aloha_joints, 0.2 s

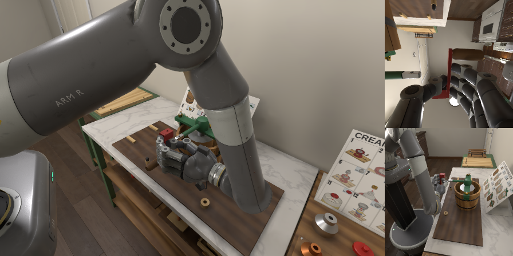R joints 9 58 -9 102 5 137 52, 455 108 244, -39 92 0, -92 -39 3, 1, tips 0 -14 176, 30 11 178, 0 11 178, -30 10 178. Torso joints 821. Base. Camera 274 -313 627, 46 69 -56, 85 -53 4
[0.164, 1.018, -0.149, 1.776, 0.083, 2.393, 0.914, 0.01, 0.000, -0.014, 0.176, 0.030, 0.011, 0.178, 0.000, 0.011, 0.178, -0.030, 0.010, 0.178, 0.821, 0.000, 0.000, 0.000]

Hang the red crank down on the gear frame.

[0.160, 1.025, -0.151, 1.771, 0.089, 2.390, 0.915, 0.00, 0.000, 0.006, 0.167, 0.030, -0.003, 0.172, 0.000, 0.001, 0.173, -0.030, -0.005, 0.172, 0.821, 0.000, 0.000, 0.000]
